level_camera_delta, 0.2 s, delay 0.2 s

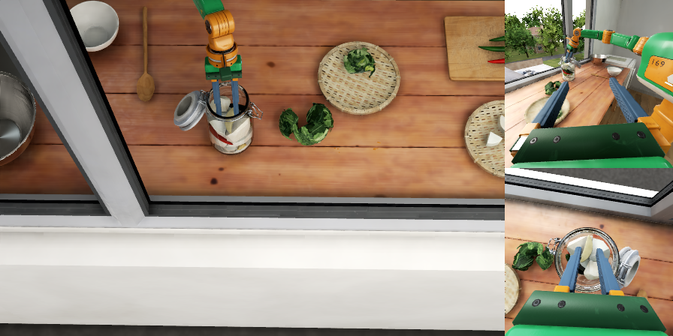R -88 1542 794, 4 89 -45, -100 2 -5, 28. L 309 1432 1233, -86 7 -51, -51 -15 84, 80. Camera 2533, -2 92 39, 100 2 0

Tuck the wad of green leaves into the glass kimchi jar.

R500487502 L500500500500500500500
